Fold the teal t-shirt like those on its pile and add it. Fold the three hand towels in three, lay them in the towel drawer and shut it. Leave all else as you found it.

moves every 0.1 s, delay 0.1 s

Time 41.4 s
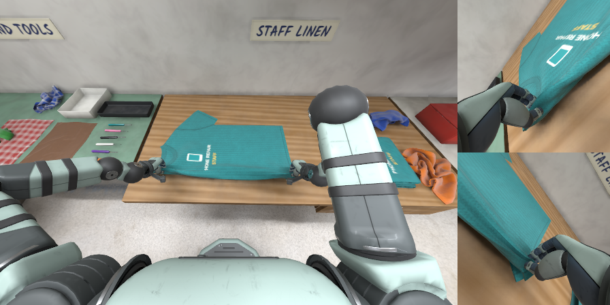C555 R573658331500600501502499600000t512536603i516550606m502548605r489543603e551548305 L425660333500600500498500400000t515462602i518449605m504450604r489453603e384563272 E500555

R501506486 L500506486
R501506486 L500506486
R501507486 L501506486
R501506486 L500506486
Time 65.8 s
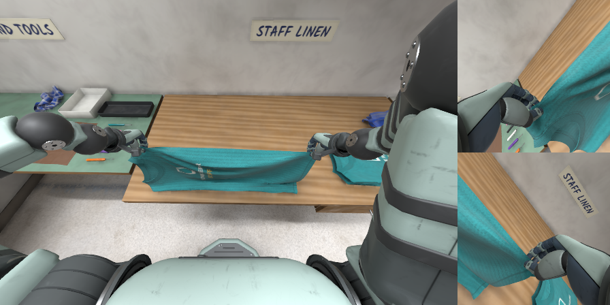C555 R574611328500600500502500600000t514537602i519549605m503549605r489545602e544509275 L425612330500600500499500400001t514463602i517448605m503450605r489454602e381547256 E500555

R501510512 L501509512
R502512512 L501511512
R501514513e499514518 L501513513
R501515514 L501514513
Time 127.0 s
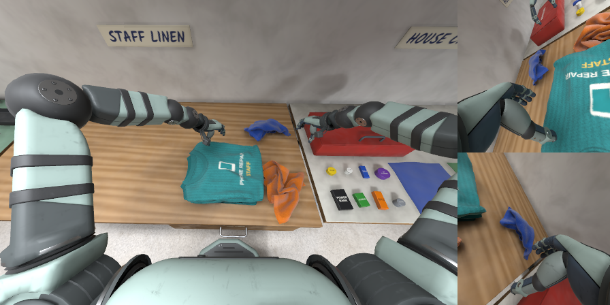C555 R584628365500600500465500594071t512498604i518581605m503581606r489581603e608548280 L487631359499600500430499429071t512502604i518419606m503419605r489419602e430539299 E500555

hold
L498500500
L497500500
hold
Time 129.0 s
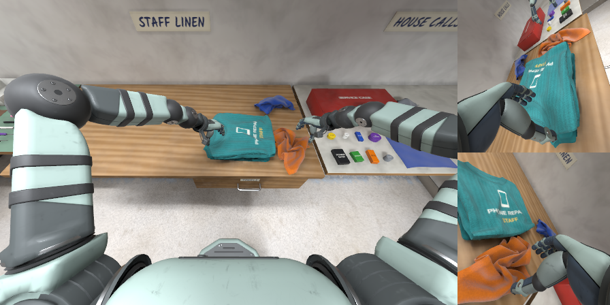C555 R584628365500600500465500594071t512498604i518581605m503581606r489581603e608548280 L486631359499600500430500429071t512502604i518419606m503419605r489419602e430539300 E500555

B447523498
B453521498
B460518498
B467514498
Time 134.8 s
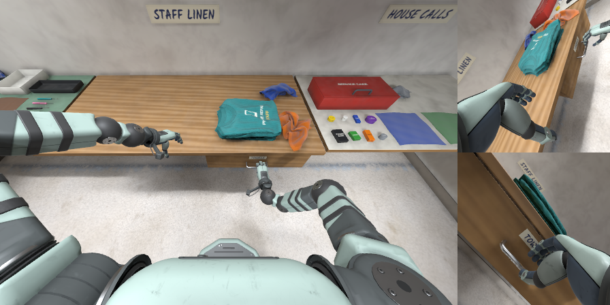C555 R542692356500579562499438579027t513520604i518559605m504559605r489559602e577615291 L444630345500600500453500412071t512502604i518419606m503419605r489419602e400536279 E500555

R500508506
R500508506
R500508505
R500507505
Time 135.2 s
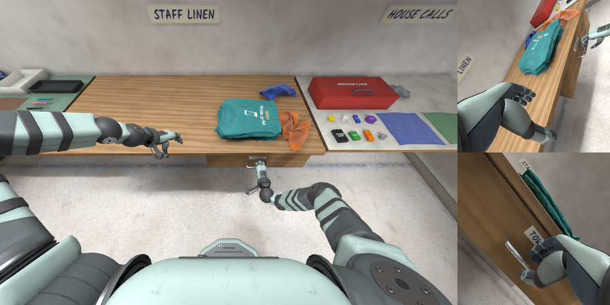C555 R541696359500579562499438579027t513519604i518559605m504559605r489559602e575618289 L444630345500600500453500412071t512502604i518419606m503419605r489419602e400536279 E500555

R501504503
hold
R500499499
hold
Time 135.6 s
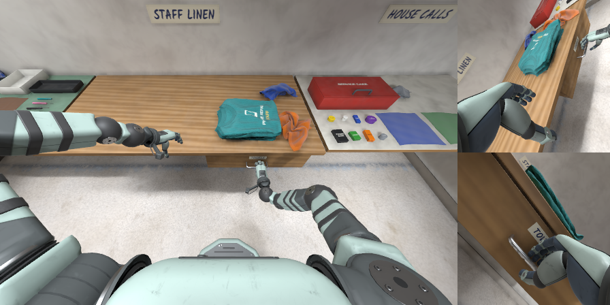C555 R542698360500579561499439579027t513519604i518559605m504559605r489559602e573620288 L444630345500600500453500412071t512502604i518419606m503419605r489419602e400536279 E500555

Ri500499500m500499500r500497500
Ri500500501m500501500
Rt501507499i500496499m500498499
Rt500500501i500499500m500499501
Rt500500501i500498500m500500501
Rt500508498i500493499m500498500
Rt500501500i500499500m500498500r500498500
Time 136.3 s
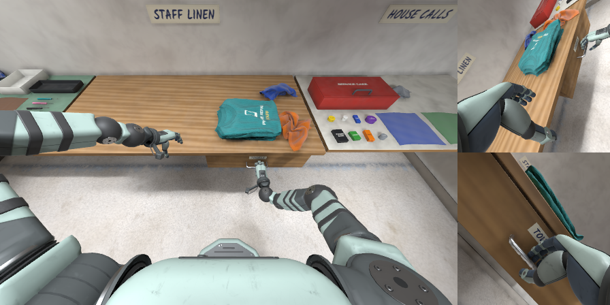C555 R541698360500579561499439579024t513521605i518557605m504558606r489556602e573620288 L444630345500600500453500412071t512502604i518419606m503419605r489419602e400536279 E500555

Rt500503500i500500501m500496500
Rt500504499i500496499m500498499r500495500
Rt501516495i500489497m500495498r500499500
Rt501516495i500489496m500495498r500495499
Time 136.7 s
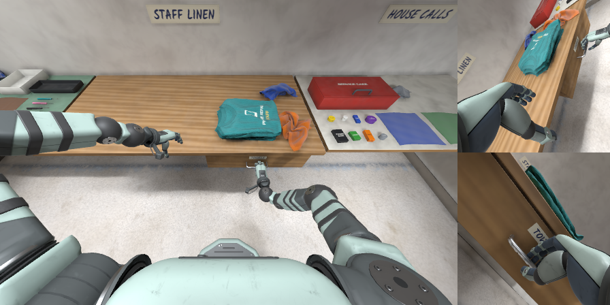C555 R541698360500579562499438579015t513527603i518554605m504555605r489554603e573620288 L444630345500600500453500412071t512502604i518419606m503419605r489419602e400536279 E500555

Rt502518493i499487495m500494498r501495498
Rt502516492i499485494m500494497
Rt502514493i499486495m500494498
Rt502515493i499484494m500493498r500497499
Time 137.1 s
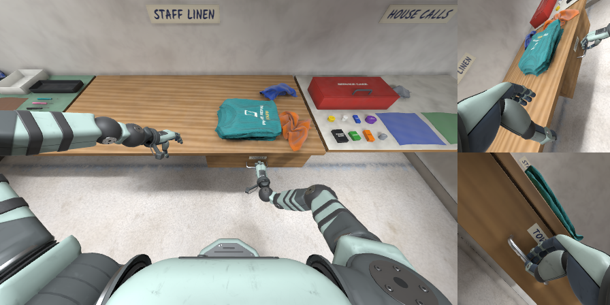C555 R541697361500579562499438579002t513537601i518551605m503552604r490551602e573620288 L444630345500600500453500412071t512502604i518419606m503419605r489419602e400536279 E500555

Rt501509496i499486495r500498500
Rt501504499i500490497m500496499r500499500
Rt500499501i500493498m500498499r500501500
Rt500494502i500496499m500499500
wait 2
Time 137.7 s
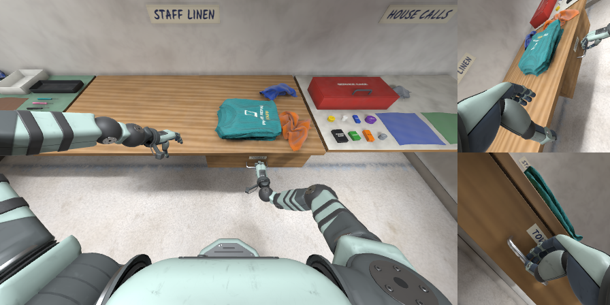C555 R541697361500579562499438579003t513536601i518551605m503551604r490551601e573620289 L444630345501600500453500412071t512502604i518419606m503419605r489419602e400536280 E500555

Rt500500501i500497499m501500500
Rt500502500i500496499m500499500
Rt500503499
R500501495t500505498i499493498m500497499
R500501491t501505498i499492498
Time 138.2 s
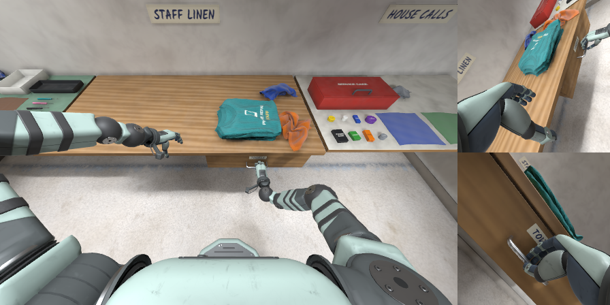C555 R542697361500579562499438579006t513533603i518551605m503552605r490551602e573620289 L444630345500600500453500412071t512502604i518419606m503419605r489419602e400536279 E500555

R500501489t501505499
R501502488t500499500i500494498m500498499
R501502488t500496502i500496499m500497499
R501503488
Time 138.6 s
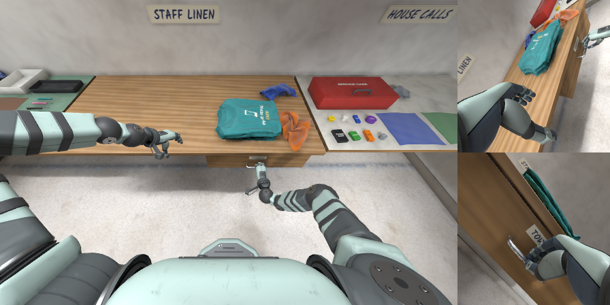C555 R541696358499578562500438578002t514538601i517551606m503553605r490551602e574619289 L444630345500600500453500412071t512502604i518419606m503419605r489419602e400536279 E500555

R501499486t500499501i500498500m500499500
R500499479t500503499i500497499m500498500
R500499476t499497502i500500501m500499501r500498501e502504495
R500499475t499499502i500498501m500497501r500496501
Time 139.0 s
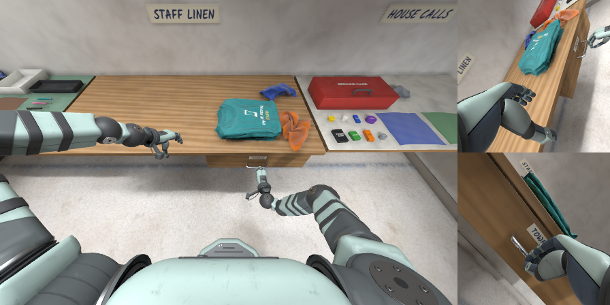C555 R541697351500579561499439579000t514535603i517546604m503550604r490551602e574619288 L444630345500600500453500412071t512502604i518419606m503419605r489419602e400536279 E500555

R501499476m500496501
R500499485t500503500i500496500m500495500r500494500
R500500494t500504500m500494500r500494500
Rt501510496i500494497m500497498
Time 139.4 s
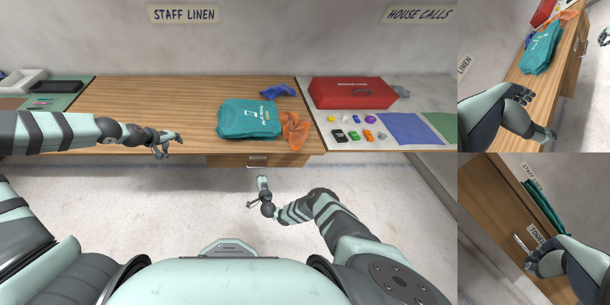C555 R541697343500579561499439579000t513534604i517544606m503546606r490547603e575621287 L444630345500600500453500412071t512502604i518419606m503419605r489419602e400536279 E500555

Rt501516494i499491497m501495497
Rt504514495i500496499m500499499
Rt519521490i502519503m500511504r499506502
Rt531528483i504551495m499545506r496528504
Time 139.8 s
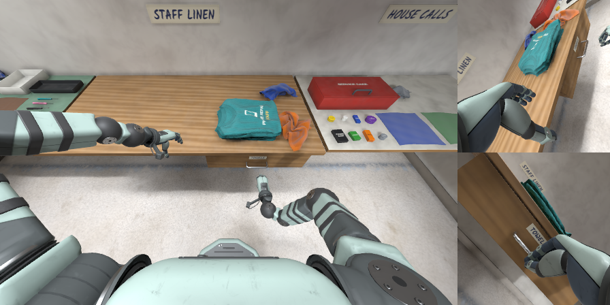C555 R541697342500579561499439579000t513539603i518546606m503543605r490542603e574621286 L444630345500600500453500412071t512502604i518419606m503419605r489419602e400536279 E500555

Rt533533473i506569477m500567495r495556496
Rt519530469i503555473m501569478r497568480
Rt503525473m501544476r500547479
Rt499515484i499506494m501518486r501522485
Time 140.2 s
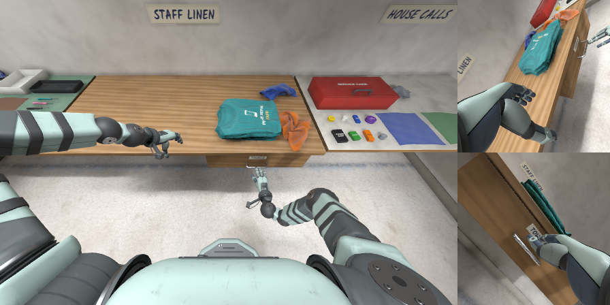C555 R541697342500579561499439579025t549572579i523612591m503608603r485596601e574621286 L444630345500600500453500412071t512502604i518419606m503419605r489419602e400536279 E500555

Rt498507493i499499500m500505494
Rt501500499i498485508m500492505r500500499
Rt502498502i498466508m500471512r501482509
Rt505495503i498458500m500454508r502462509
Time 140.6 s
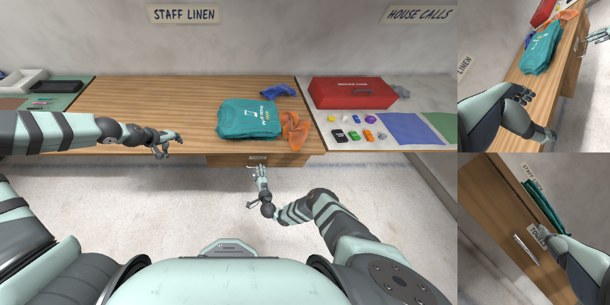C555 R541697342500579561499439579020t549586563i522613590m504624590r486618587e574621286 L444630345500600500453500412071t512502604i518419606m503419605r489419602e400536279 E500555

Rt504497502i499469493m500459499r503459502
Rt501498502m500476495r502470495
Rt502497501i500495497r501485495
Rm500495498
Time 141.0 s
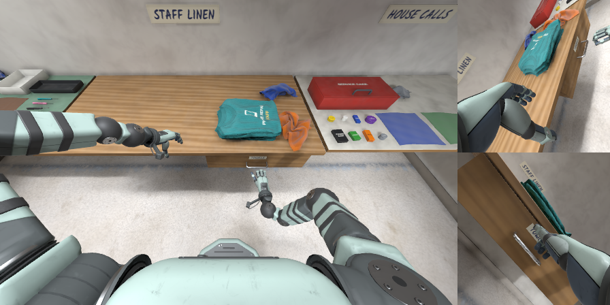C555 R541697342500579561499439579000t552582566i520569589m504574595r489571592e574621286 L444630345500600500453500412071t512502604i518419606m503419605r489419602e400536279 E500555

Rm500497498r500496498
hold
hold
hold
Re502501503 Le501503499
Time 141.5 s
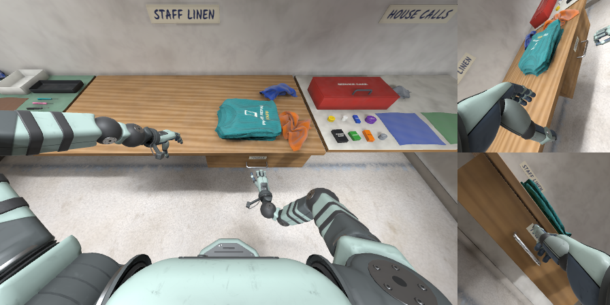C555 R541697342500579561499439579000t554580567i520568588m504571593r489566589e574621286 L444630345500600500453500412071t512502604i518419606m503419605r489419602e400536279 E500555

R500498499
Re503502505 Le501504497
Re503503505 L501498499e501504497
Re503504505 Le501505496
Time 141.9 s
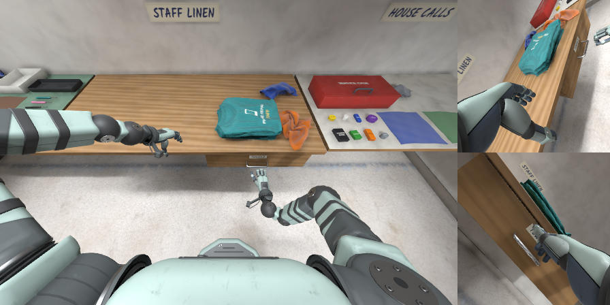C555 R541694342500579561499439579000t554580567i520568588m504571593r489566589e575619288 L444627345500600500453500412071t512502604i518419606m503419605r489419602e400534278 E500555

Re503503505 Le501505496
Re503504505 L500498499e501506496
Re503504505 L500498499e501506496
Re503504505 Le501507496
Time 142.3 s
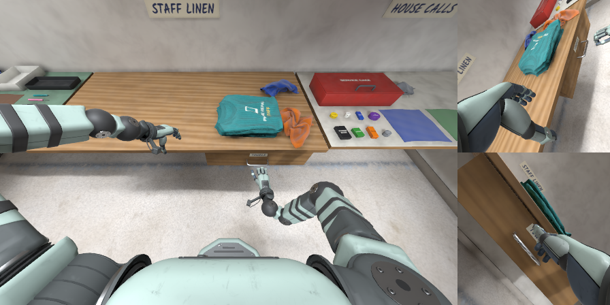C555 R541690342500579561499439579000t554580567i520568588m504571593r489566589e576616290 L444623345501600500453500412071t512502604i518419606m503419605r489419602e400531276 E500555

Re503505505 Le501507496
Re504506505 Le502508495
Re513511497 Le502508495
Re520515491 Le502509495
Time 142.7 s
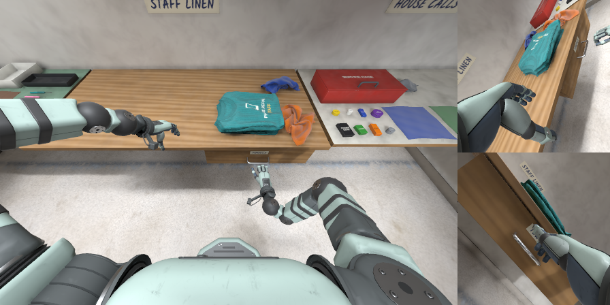C555 R541684342500579561499439579000t554580567i520568588m504571593r489566589e578613292 L444617345501600500453500412071t512502604i518419606m503419605r489419602e400528273 E500555

Re519515490 Le502509495
Re516514492 Le502509495
Re514513493 Le502509495
Re512513494 Le502509496
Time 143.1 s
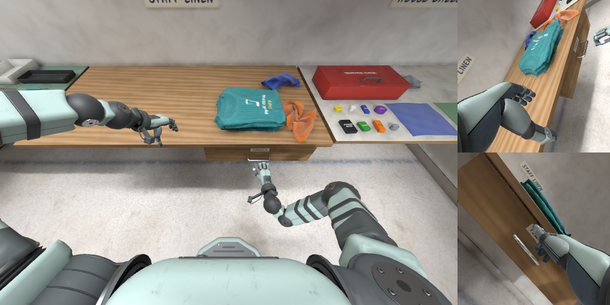C555 R541677343500579561499439579000t554580567i520568588m504571593r489566589e585613288 L444610345500600500453500412071t512502604i518419606m503419605r489419602e401526271 E500555

R500499499e511512495 Le502509496
Re510511496 Le502509496
Re509510497 Le502509496
Re507510497 Le502508497
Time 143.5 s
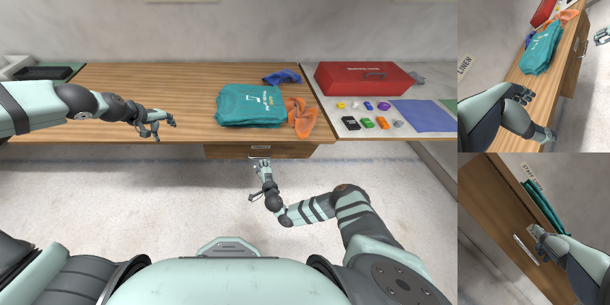C555 R541671342500579561499439579000t554580567i520568588m504571593r489566589e590612286 L444604345500600500453500412071t512502604i518419606m503419605r489419602e401523268 E500555

Re507509497 Le502508497
Re506509497 Le502507497
Re505508498 Le502507498
Re504507498 L500500499e502506498
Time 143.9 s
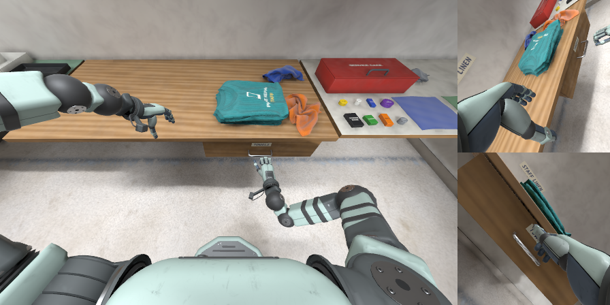C555 R541666342500579561499439579000t554580567i520568588m504571593r489566589e593611285 L444599345500600500453500412071t512502604i518419606m503419605r489419602e402522266 E500555

Le502505499
hold
Re502504499 Le501504500
hold
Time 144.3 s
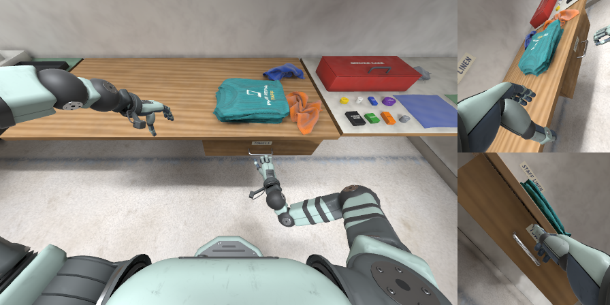C555 R541663343500579561499439579000t554580567i520568588m504571593r489566589e595611284 L444596346500600500453500412071t512502604i518419606m503419605r489419602e402521265 E500555

hold
hold
hold
R500501505505500500500e499509495
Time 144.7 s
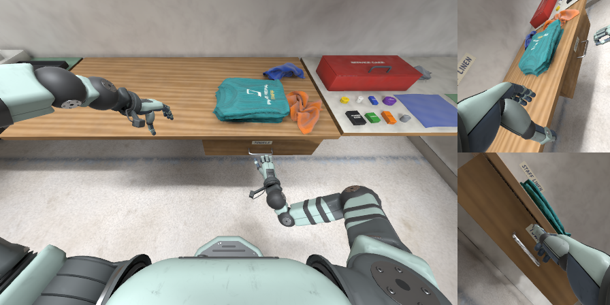C555 R541663343500579561499439579000t554580567i520568588m504571593r489566589e595611284 L444596346500600500453500412071t512502604i518419606m503419605r489419602e402521265 E500555

R500501510509500500500e497516491
R501501511511500500500e495517490
R502500511512500500500e493514492
R502501512512500501500e491514493
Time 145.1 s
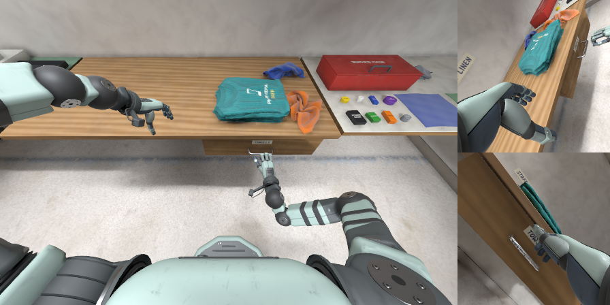C555 R542662348500569572499428569000t554580567i520568588m504571593r489566589e593617280 L444595346500600500453500412071t512502604i518419606m503419605r489419602e402521264 E500555

R501501512510500501500e491513494
R500502513506500500500e493510495
R500503513e496507495
R500503513e497506496
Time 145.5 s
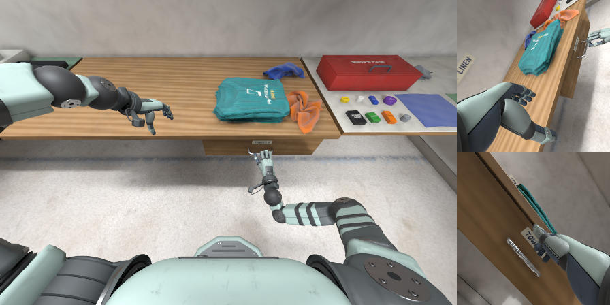C555 R542663354500562579500421562000t554580567i520568588m504571593r489566589e590621277 L444595346500600500453500412071t512502604i518419606m503419605r489419602e402521264 E500555

R500503514e497505497
R500503514e495503500
R500503513
R500505507
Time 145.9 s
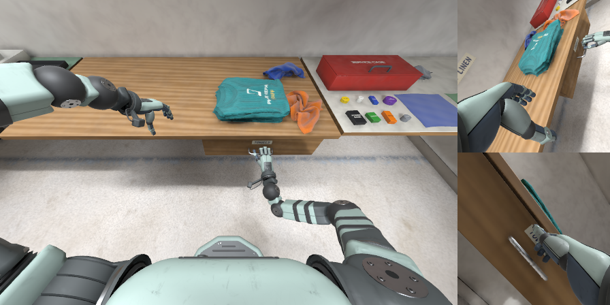C555 R542665359500562579500421562000t554580567i520568588m504571593r489566589e589623277 L444595346500600500453500412071t512502604i518419606m503419605r489419602e402521264 E500555

R500507502
R500508499
R500508499
R500508499
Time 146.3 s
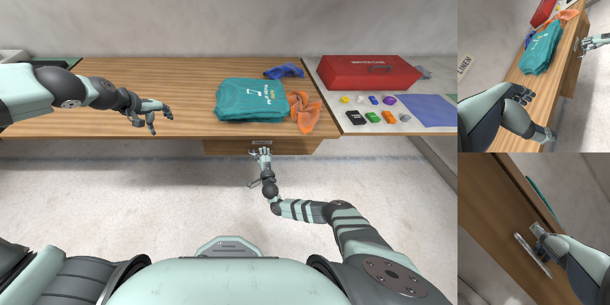C555 R542668361499562579500421562000t554580567i520568588m504571593r489566589e587623277 L444596345500600500453500412071t512502604i518419606m503419605r489419602e402521264 E500555

R500509499
R500511499 L501500499
R500512499
R500511498i499497500r500495500 L501500500
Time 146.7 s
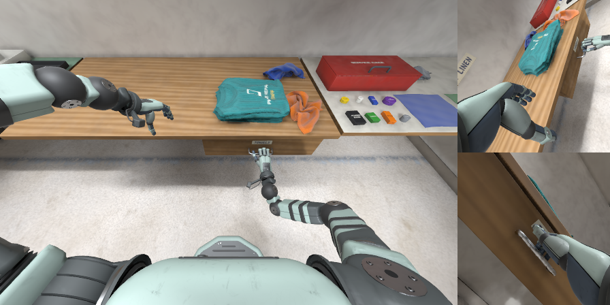C555 R542670362500561580500420561000t554580567i520571588m504571593r489571589e584625278 L444596346501600500453500412071t512502604i518419606m503419605r489419602e402521265 E500555

hold
Ri499494499r501493498
Ri500494499r501494498
Ri500496499m500495498r500496499
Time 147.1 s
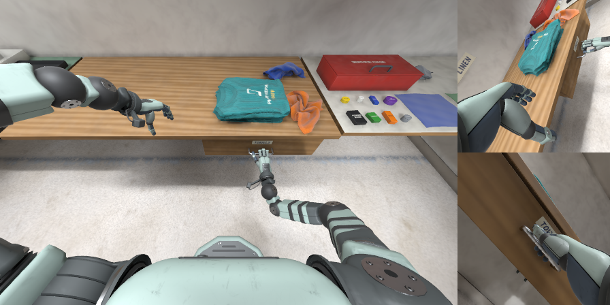C555 R542672361500562578499422562000t554580567i519569589m504571593r489568590e584625276 L444596345500600500453500412071t512502604i518419606m503419605r489419602e402521264 E500555

Ri500493495m500494496r500493495
R500500495t499501500i500493495m500494496r500493495
R500500494t498502500i500493495m500495497
Rt496502500i500494496m500495497r500494497
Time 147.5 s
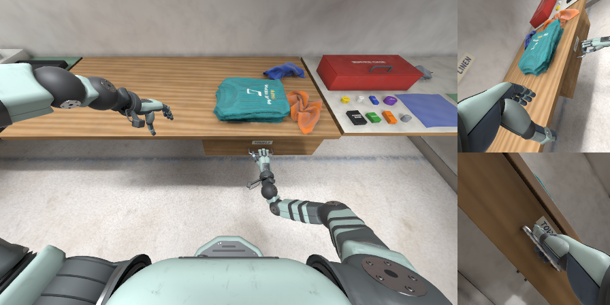C555 R542673361499563578500422563000t553581567i520566586m504564589r489564587e584625276 L444596345500600500453500412071t512502604i518419606m503419605r489419602e402521263 E500555

Rt495502499i500493497m500494497r501494497
R500499492t497501499m500494496r501494497
R500499492502500500500t497501499i499494497m500495496r500494497
Rt497501499
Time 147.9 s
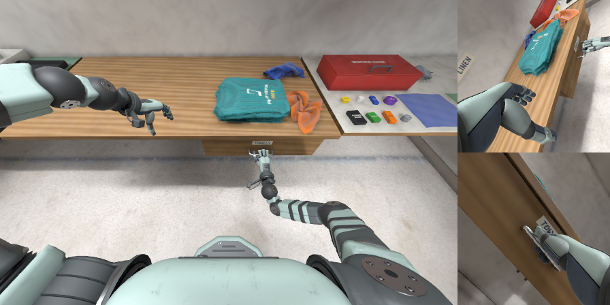C555 R542673361499563578500422563000t549583566i520563585m504558585r489561586e584625276 L444596345500600500453500412071t512502604i518419606m503419605r489419602e402521263 E500555

Rm500497497
R500499492t498501500i500496498m500497497
hold
R500499493i500496498m500497497r501497498
hold
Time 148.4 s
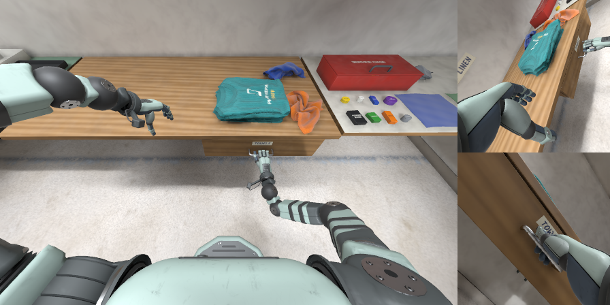C555 R542673361499562578499422562000t546584565i519561585m504555582r489559585e584625276 L444596345500600500453500412071t512502604i518419606m503419605r489419602e402521263 E500555

Ri500496498
Rm500497497r500497498
R500499491i500496498
R500499489r500497498
R500499488m500497497r500497498
R500499489i500496498
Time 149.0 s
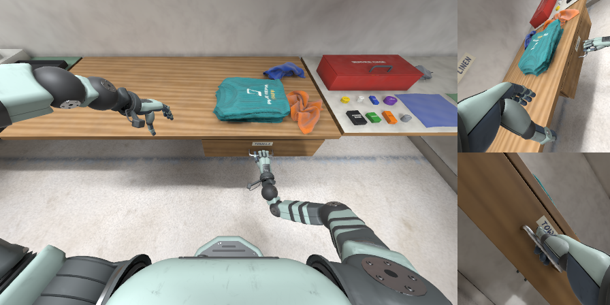C555 R542673360499562578499422562000t546584565i519558584m504554580r489558584e585625276 L444596345500600500453500412071t512502604i518419606m503419605r489419602e402521263 E500555

R500499490r500497498
Rr500497498
Ri499497498m501497497
Ri499497498r500497498
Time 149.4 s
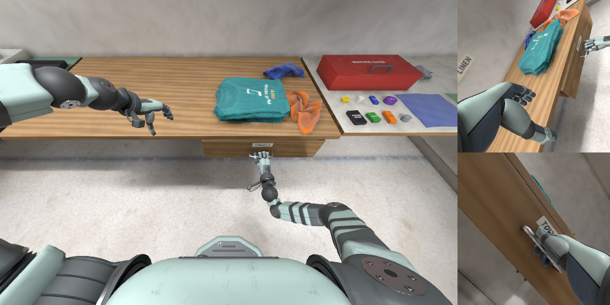C555 R542672359499562578499422562000t546584565i519556583m504553580r489556583e585625275 L444596345500600500453500412071t512502604i518419606m503419605r489419602e402521263 E500555

Rm500497497
R500500491i500497498
R500500489i500497498m500497497r500497498
R500500488
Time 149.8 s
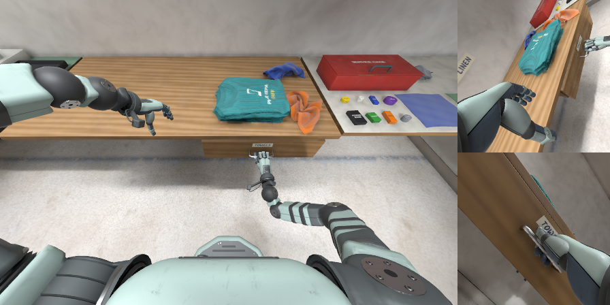C555 R542672358499562578499422562000t546584565i518555582m504552579r489556583e585625275 L444596345500600500453500412071t512502604i518419606m503419605r489419602e402521263 E500555

R500500489i500497498
R500500490i500497498r501497498
Rm500497497
Ri500497498
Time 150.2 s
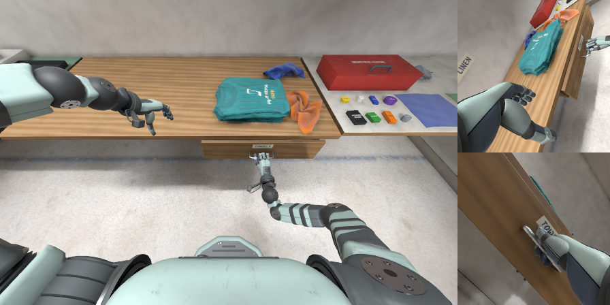C555 R542672357499562578500422562000t546584565i519554582m505551578r489554582e585626275 L444596345500600500453500412071t512502604i518419606m503419605r489419602e402521263 E500555

Rr500497498
Ri500497498
R499500491m499498497
R499500488i500497498r500497498
R499500487e500506492
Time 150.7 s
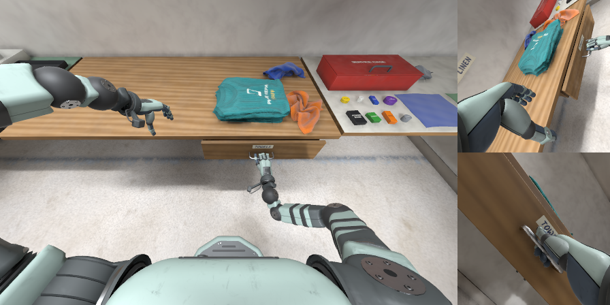C555 R542672356499562578500422562000t546584565i519553581m504551577r490553581e585626275 L444596345500600500453500412071t512502604i518419606m503419605r489419602e402521263 E500555

R500500487i500497497m500498497e501507490
R500500487r500497498e501506491
R500500488m500498497e500505492
R500500490i500497497
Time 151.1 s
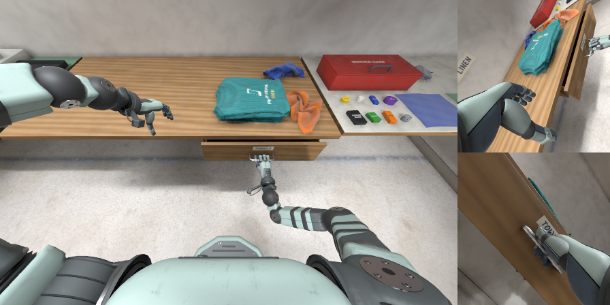C555 R542672354499562578499422562000t546584565i519552579m504550575r490552580e586627272 L444595345500600500453500412071t512502604i518419606m503419605r489419602e402521263 E500555

Rm500498497r500497498
hold
Ri500497497m501498497r500497498
R500500491
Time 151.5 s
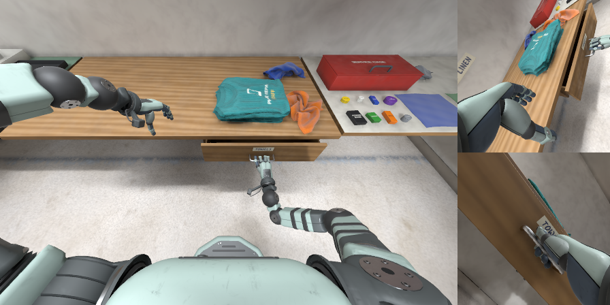C555 R542672353499562578499422562000t546584565i519551578m503549574r489550579e587627271 L444596345500600500453500412071t512502604i518419606m503419605r489419602e402521263 E500555

R500500484r501498498e501506490
R500500475m500498497e504508483
R500500470r500498498e504509480
R499500470e503509479
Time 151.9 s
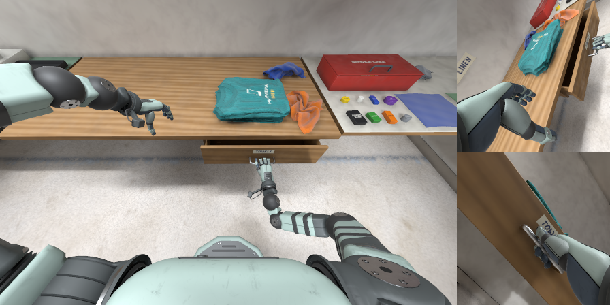C555 R542672348499562578500422562000t546584565i519550577m504548573r490550578e588628268 L444596345500600500453500412071t512502604i518419606m503419605r489419602e402521263 E500555

R499500471i499498498r500498498e503509478
R499500471e503509478
R499500471e503508477
R499499471i500498498e502507477
